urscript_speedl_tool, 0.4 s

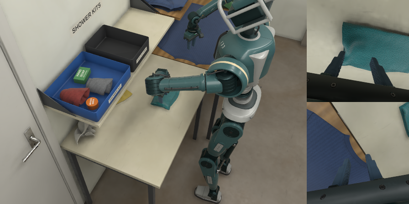R 231 1317 1613, 0 100 -1, -70 -1 -71, 34. L 46 1419 1265, 5 99 9, 42 -10 90, 57. Base. Camera 2255, -1 76 65, 100 1 0

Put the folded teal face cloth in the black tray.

speedl(in_tool([0.000, 0.000, 0.000, 0.00, 0.00, 0.00]), a=5) # right
rq_move(175) # right
speedl(in_tool([0.021, 0.104, 0.013, 0.15, 0.02, 0.00]), a=5) # left
rq_move(60) # left
set_base([0.000, 0.000, 0.000])
